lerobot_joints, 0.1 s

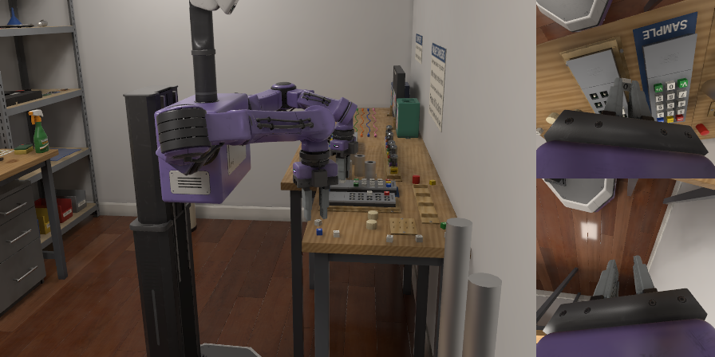R joints 144 66 44 131 78 98 -87, 380 -245 142, 0 0 -100, 92 38 0, 28. L joints 104 74 76 126 -54 -106 62, 408 277 84, 0 0 -100, 38 92 0, 15. Torso joints 676. Base. Camera 524 -1441 589, -20 94 -29, 98 20 -3
{"right_j1.pos": 144.0, "right_j2.pos": 66.1, "right_j3.pos": 44.3, "right_j4.pos": 131.0, "right_j5.pos": 78.3, "right_j6.pos": 98.3, "right_j7.pos": -87.2, "right_grip.pos": 30, "left_j1.pos": 103.7, "left_j2.pos": 74.1, "left_j3.pos": 75.7, "left_j4.pos": 125.7, "left_j5.pos": -54.2, "left_j6.pos": -105.6, "left_j7.pos": 61.9, "left_grip.pos": 16, "t1.pos": 675.6, "forward.pos": 0.0, "left.pos": 0.0, "turn_left.pos": 0.0}

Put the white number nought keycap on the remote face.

{"right_j1.pos": 144.2, "right_j2.pos": 66.1, "right_j3.pos": 44.4, "right_j4.pos": 131.0, "right_j5.pos": 78.4, "right_j6.pos": 98.5, "right_j7.pos": -87.3, "right_grip.pos": 30, "left_j1.pos": 103.8, "left_j2.pos": 62.1, "left_j3.pos": 73.9, "left_j4.pos": 120.0, "left_j5.pos": -55.6, "left_j6.pos": -100.6, "left_j7.pos": 87.0, "left_grip.pos": 0, "t1.pos": 674.5, "forward.pos": 0.0, "left.pos": 0.0, "turn_left.pos": 0.0}
